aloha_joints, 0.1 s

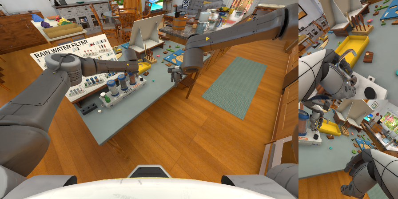R joints 106 59 -108 109 -115 53 -95, 619 -162 173, 0 0 -100, 100 0 0, 34, tips 14 26 134, 26 76 135, 7 75 135, -11 43 71. L joints 81 33 -92 71 56 -54 87, 840 103 82, 0 -11 -99, -97 -23 2, 39, tips 14 -23 134, 26 -79 135, 7 -78 136, -10 -43 71. Torso joints 719. Base. Head 0 50. Camera 134 -1 592, 64 0 -77, 0 -100 0
[1.416, 0.579, -1.614, 1.234, 0.969, -0.941, 1.518, 0.38, 0.014, -0.023, 0.134, 0.026, -0.079, 0.135, 0.007, -0.078, 0.136, -0.010, -0.043, 0.071, 1.853, 1.036, -1.888, 1.902, -2.003, 0.923, -1.667, 0.33, 0.014, 0.026, 0.134, 0.026, 0.076, 0.135, 0.007, 0.075, 0.135, -0.011, 0.043, 0.071, 0.719, 0.000, 0.000, 0.000, -0.001, 0.874]

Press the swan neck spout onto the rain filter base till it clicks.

[1.415, 0.576, -1.613, 1.226, 0.971, -0.938, 1.514, 0.24, 0.015, -0.031, 0.134, 0.026, -0.071, 0.135, 0.007, -0.069, 0.136, -0.010, -0.043, 0.071, 1.853, 1.036, -1.888, 1.902, -2.003, 0.923, -1.667, 0.33, 0.015, 0.025, 0.135, 0.026, 0.076, 0.135, 0.007, 0.076, 0.135, -0.011, 0.043, 0.070, 0.719, 0.000, 0.000, 0.000, -0.001, 0.874]
